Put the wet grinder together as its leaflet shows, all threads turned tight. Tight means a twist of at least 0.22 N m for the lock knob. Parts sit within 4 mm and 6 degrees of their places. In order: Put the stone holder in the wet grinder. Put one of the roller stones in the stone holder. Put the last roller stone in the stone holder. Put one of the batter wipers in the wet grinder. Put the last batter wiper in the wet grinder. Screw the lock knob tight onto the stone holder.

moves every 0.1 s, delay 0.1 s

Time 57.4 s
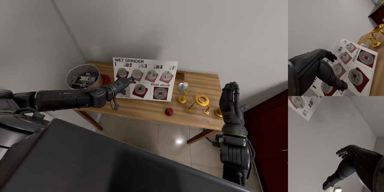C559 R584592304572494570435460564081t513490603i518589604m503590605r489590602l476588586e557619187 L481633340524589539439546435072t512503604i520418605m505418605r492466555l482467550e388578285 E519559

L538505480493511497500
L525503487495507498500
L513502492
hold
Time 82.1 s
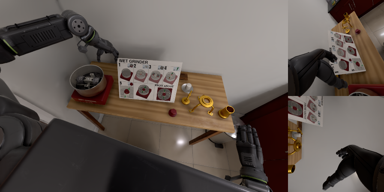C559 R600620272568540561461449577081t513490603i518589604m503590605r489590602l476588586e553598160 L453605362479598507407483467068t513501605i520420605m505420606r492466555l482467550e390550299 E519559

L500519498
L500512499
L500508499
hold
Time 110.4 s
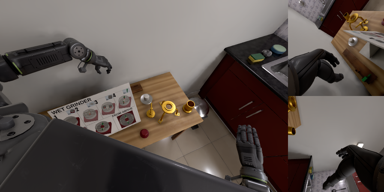C559 R600620272568540561461449577081t513490603i518589604m503590605r489590602l476588586e553598160 L441627362478597514408484464028t512481605i520440606m505440605r491466556l482468550e387560293 E519559

L480574505500499500500
L482573505497499500500
L483570505495499500500
L487563504494499500500
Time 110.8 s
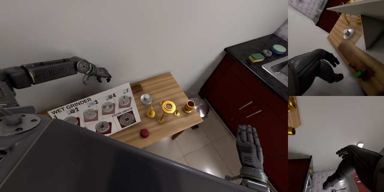C559 R600620272568540561461449577081t513490603i518589604m503590605r489590602l476588586e553598160 L435650364478597514409485463028t512481605i520440606m505440605r491466556l482468550e390569295 E519559

L491553502494499500500
L495540501496499500500e520524510
L498527500497499500500
L500515499
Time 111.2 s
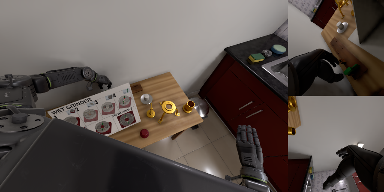C559 R600620272568540561461449577081t513490603i518589604m503590605r489590602l476588586e553598160 L431669365479597507409483463028t512481605i520440606m505440605r491466556l482468550e397579299 E519559

hold
hold
hold
hold
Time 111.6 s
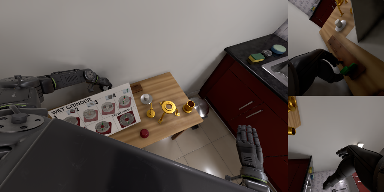C559 R600620272568540561461449577081t513490603i518589604m503590605r489590602l476588586e553598160 L431673365478597506409482462028t512481605i520440606m505440605r491466556l482468550e400581300 E519559

hold
hold
L501499500
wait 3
L499508499501500499500
L498518499
L497523498
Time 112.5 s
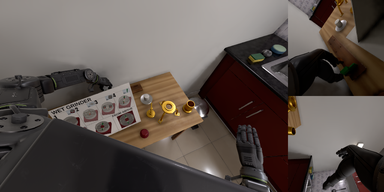C559 R600620272568540561461449577081t513490603i518589604m503590605r489590602l476588586e553598160 L431673365479598506409482462028t512481605i520440606m505440605r491466556l482468550e400582300 E519559

L497521499
L498513498
hold
hold
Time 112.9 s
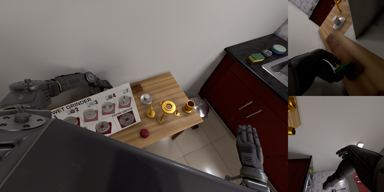C559 R600620272568540561461449577081t513490603i518589604m503590605r489590602l476588586e553598160 L430680365480598507409483462028t512481605i520440606m505440605r491466556l482468550e403587300 E519559

L500500499
hold
hold
Lt500494500i500506500m500505500
hold
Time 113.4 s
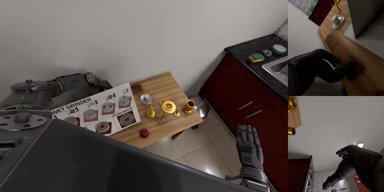C559 R600620272568540561461449577081t513490603i518589604m503590605r489590602l476588586e553598160 L430681365479598507409483462028t512481605i520441606m505441605r491466556l482468550e403587300 E519559

Lt500494500i500506500m500505500
Lt500495500i500506500m500505500
Lt500495500i500506500m500505500
Lt500495500i500506500m500505500
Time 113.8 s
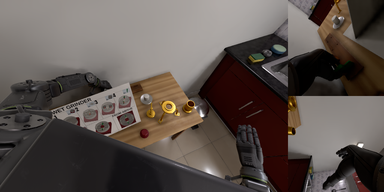C559 R600620272568540561461449577081t513490603i518589604m503590605r489590602l476588586e553598160 L430681365479598507409483462014t513474605i520448606m505447605r491466556l482468550e403587300 E519559

Lt500498500m500505500
Lt500497499m500501499
Lt501490497i499505498m500503498r500500499
Lt502482494i498508497m500505497r500500497l501500498
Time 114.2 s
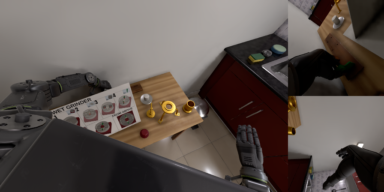C559 R600620272568540561461449577081t513490603i518589604m503590605r489590602l476588586e553598160 L430681365479598507409483462010t512473605i520451606m505450606r491466556l482468550e403587300 E519559

Lt503479492i498510496m500508496
Lt503481493l501500498
L500495499i498511496m499509496r500500498l501500498
L500489499r500500498
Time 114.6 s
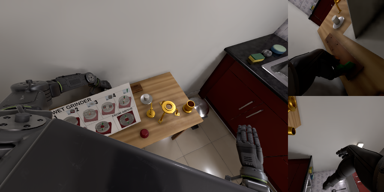C559 R600620272568540561461449577081t513490603i518589604m503590605r489590602l476588586e553598160 L430681365479598507409483462008t512471605i520451606m506450605r491466553l483468548e403587300 E519559

L499480498r500500498l500500498
L498473495
L495463491t503481493r500500498l500500498
L492453486
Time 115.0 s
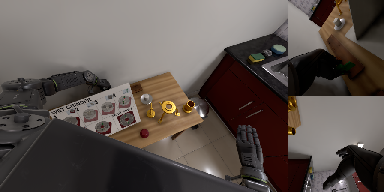C559 R600620272568540561461449577081t513490603i518589604m503590605r489590602l476588586e553598160 L429675364479598507409483462008t512471605i520452606m505451605r492466551l482467546e400584299 E519559

L491441485502499498500
L494431487506497496500r500499498l500499499
L499423490511496493500
L505419491514495491500
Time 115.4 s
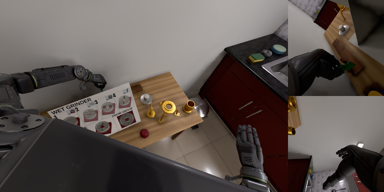C559 R600620272568540561461449577081t513490603i518589604m503590605r489590602l476588586e553598160 L427656361481598510409486460008t512471605i520452606m505451605r492466549l482467544e390571294 E519559

L511419490515495489500
L517420488514496488500
L525424484513496487500
L534430479511496486500
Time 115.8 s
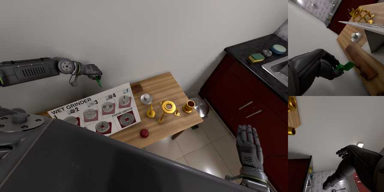C559 R600620272568540561461449577081t513490603i518589604m503590605r489590602l476588586e553598160 L430631359490596525411503455008t512471605i520452606m505451605r492465548l482466544e381556284 E519559

L545442473507497484500e492476478
L556457468504497483500
L564475464500497482500
L569492462496497482500
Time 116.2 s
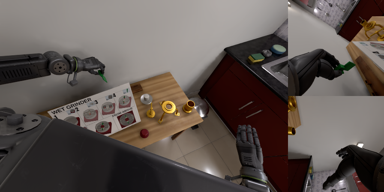C559 R600620272568540561461449577081t513490603i518589604m503590605r489590602l476588586e553598160 L444614351504594533415521452008t512471605i520452606m505451605r492465548l482466544e378546276 E519559

L570508462494496483500
L569519462492496485500
L566528464493495487500
L563533466494495488500
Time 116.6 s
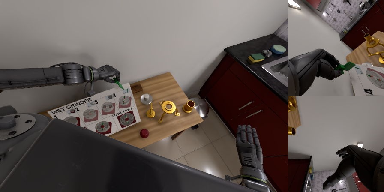C559 R600620272568540561461449577081t513490603i518589604m503590605r489590602l476588586e553598160 L466616339519594528422531446008t512471605i520452606m505451605r492465548l482466544e380551280 E519559

L557535468496495489500
L549533472499495490500
L539528477501496492500
L529522483502496494500
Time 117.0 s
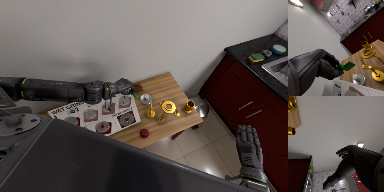C559 R600620272568540561461449577081t513490603i518589604m503590605r489590602l476588586e553598160 L484627330528593525429538441008t512471605i520452606m505451605r492465548l482466544e386565290 E519559

L519515489502498496500
hold
L504503497
hold
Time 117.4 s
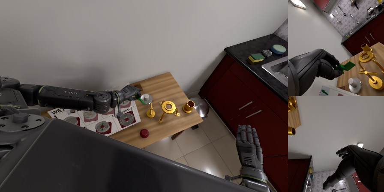C559 R600620272568540561461449577081t513490603i518589604m503590605r489590602l476588586e553598160 L490632326531591528432542440008t512471605i520452606m505451605r492465548l482466544e391574293 E519559

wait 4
L500500499
hold
hold
L500500500
hold
hold
L500500499
B500500502
B500498509
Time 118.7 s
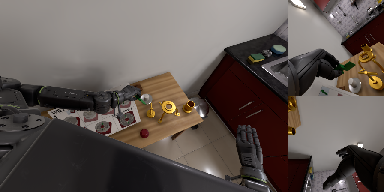C559 R600620272568540561461449577081t513490603i518589604m503590605r489590602l476588586e553598160 L490632326531591528432542440008t512471605i520452606m505451605r492465548l482466544e391574293 E519559

Li497512495m500508497r500499499l500499499 B500497520
B500495531
B499493541
B499491550
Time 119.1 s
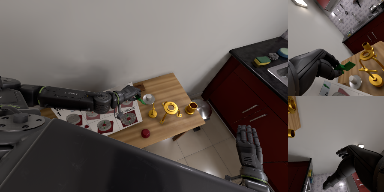C559 R600620272568540561461449577081t513490603i518589604m503590605r489590602l476588586e553598160 L490633326531591528432542440008t512471605i520452606m506451605r492465547l482466543e391574293 E519559

B499490558
B500489565
B500488572
B500487577
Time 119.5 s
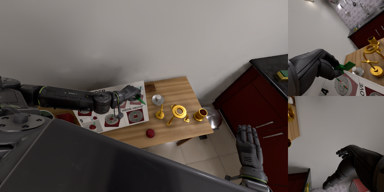C559 R600620272568540561461449577081t513490603i518589604m503590605r489590602l476588586e553598160 L490633326531591528432542440008t512471605i519452606m506451605r492465547l482466543e391574293 E519559

B499487580
B499487583
B500486584
B500486583
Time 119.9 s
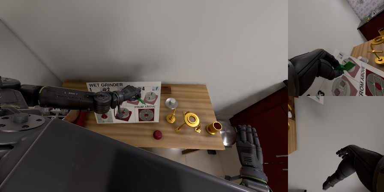C559 R600621272568540561461449577081t513490603i518589604m503590605r489590602l476588586e553598160 L490633326531591528432542440008t512471605i519452606m506451605r492465547l482466543e391574293 E519559

B499486581
B499487578
B500488573
B500489567
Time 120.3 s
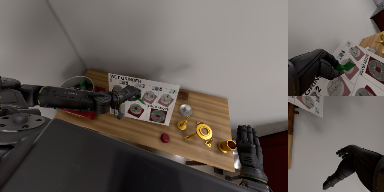C559 R600621272568540561461449577081t513490603i518589604m503590605r489590602l476588586e553598160 L490633326531591528432542440008t512471605i519452606m506451605r492465547l482466543e391574293 E519559

Lt504481493i499511496r500499499l500499500 B500490560
B499491551
B499493542
B499495533
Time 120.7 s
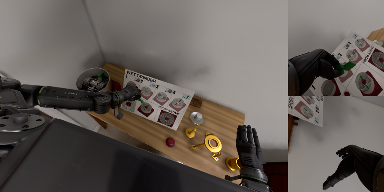C559 R600620272568540561461449577081t513490603i518589604m503590605r489590602l476588586e553598160 L490633326531591528432542440008t513471605i521452606m506451605r492464547l482465543e391574293 E519559

B500496523
B500498511
hold
hold
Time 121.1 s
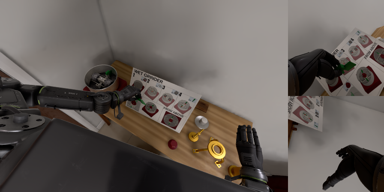C559 R600620272568540561461449577081t513490603i518589604m503590605r489590602l476588586e553598160 L490632326531591528432542440008t513471605i521452606m506451605r492464547l482465543e391574293 E519559

hold
L500498499
L500493499499502501500
L500486500498503502500
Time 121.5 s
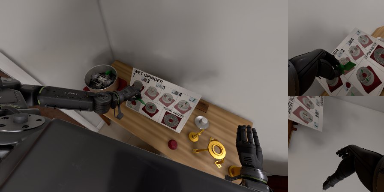C559 R600620272568540561461449577081t513490603i518589604m503590605r489590602l476588586e553598160 L490632326531591528432542440008t513471605i521452606m506451605r492464547l482465543e391574293 E519559

L500481501496504503500
L500477501496505504500
L499470502494507505500
L498462503493509506500
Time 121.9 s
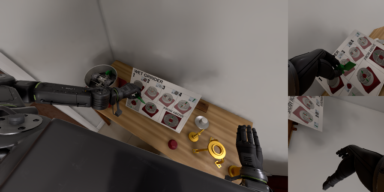C559 R600620272568540561461449577081t513490603i518589604m503590605r489590602l476588586e553598160 L490628326530592524429538441008t513471605i521452606m506451605r492464547l482465543e390570294 E519559

L496450505491512507500
L492440507489514508500
L487434509487516508500
L482431511487518507500
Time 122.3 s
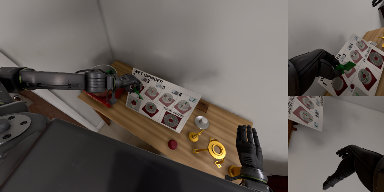C559 R600620272568540561461449577081t513490603i518589604m503590605r489590602l476588586e553598160 L488614328524596512420527447008t513471605i521452606m506451605r492464547l482465543e388560295 E519559

L474432515487519506500
L464436520487521505500
L452447525488522502500
L442462531490522500500
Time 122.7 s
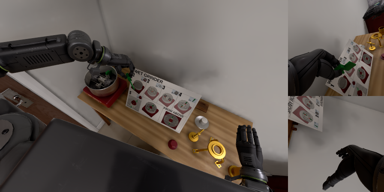C559 R600620272568540561461449577081t513490603i518589604m503590605r489590602l476588586e553598160 L480594332516599495409513460008t513471605i521452606m506451605r492464547l482465543e386552293 E519559

L435482534492522499500
L432501536495521498500
L433519536498521499500
L435533534500521500500
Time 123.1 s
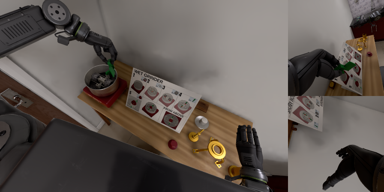C559 R600620272568540561461449577081t513490603i518589604m503590605r489590602l476588586e553598160 L461585342514597482402511482008t513471605i521452606m506451605r492464547l482465543e385551291 E519559

Re500500500 L440543531503520501500e511505517
Re500500500 L446550527505520502500e514498520
Re500500500 L451555524507519503500e516492522
L454559522510520505500e518494525
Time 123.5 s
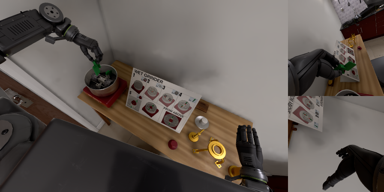C559 R600620272568540561461449577081t513490603i518589604m503590605r489590602l476588586e553598160 L442596352511598481401512504008t513471605i521452606m506451605r492464547l482465543e388552296 E519559

L456564520512520507500e520500524
L460569517514520508500e521509524
L466573514515520509500
L473575510516520510500
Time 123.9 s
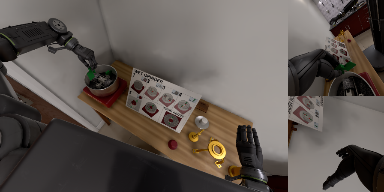C559 R600620272568540561461449577081t513490603i518589604m503590605r489590602l476588586e553598160 L428616360505599491404507527008t513471605i521452606m506451605r492464547l482465543e394552303 E519559

L480572506516519510500
L487565502514516510500
L492553499511513508500t505481493m498509496
L496539498508508506500
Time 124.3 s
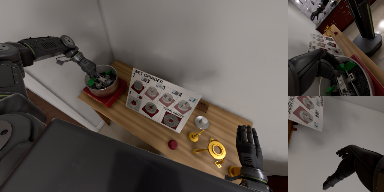C559 R600621272568540561461449577081t513490603i518589604m503590605r489590602l476588586e553598160 L420638363496600508411493546008t513471605i521452606m506451605r492464547l482465543e399559308 E519559

L498525498
L499514498m500507496
L500506498
Lt502481493m500506497
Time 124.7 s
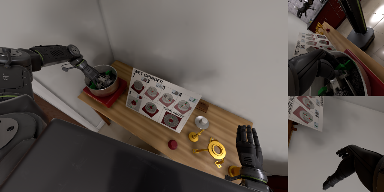C559 R600621272568540561461449577081t513490603i518589604m503590605r489590602l476588586e553598160 L419649364492599515415485551008t515472605i521452606m504452605r492464547l482465543e401563309 E519559

hold
hold
hold
hold
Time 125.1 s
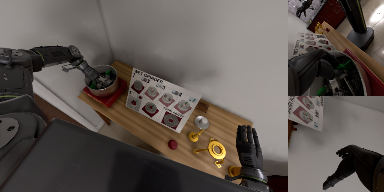C559 R600621272568540561461449577081t513490603i518589604m503590605r489590602l476588586e553598160 L419649363491598515415485551008t514472605i521452606m505451605r492464547l482465543e401563309 E519559

hold
L501498498
hold
hold
Lt501481493
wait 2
